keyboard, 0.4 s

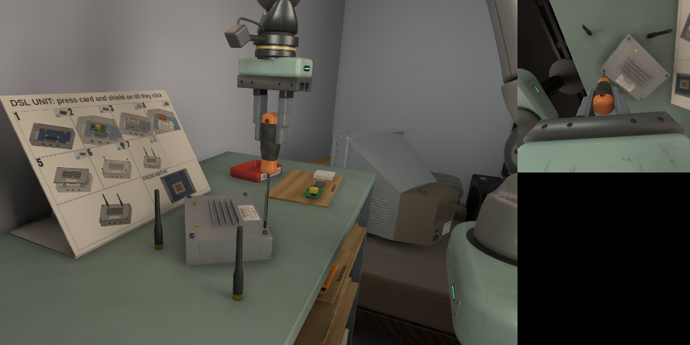R 24 97 568, 0 100 0, -82 0 57, 31. Base. Camera 322, 1 28 96, 100 -4 0

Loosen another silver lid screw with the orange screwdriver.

> a1 r1 s1 e51 x9
